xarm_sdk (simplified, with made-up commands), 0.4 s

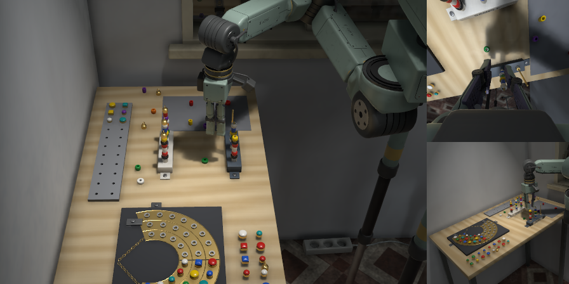R 592 -81 903, -1 0 -100, -25 -97 0, 27. Camera 652 953 1731, -4 -76 -65, -100 3 2
arm.set_servo_cartesian([591.9, -80.8, 903.4, 179.9, 0.4, -14.5])
arm.set_gripper_position(190)

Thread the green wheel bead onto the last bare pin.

arm.set_servo_cartesian([617.5, -60.1, 859.3, 179.9, 0.1, -31.9])
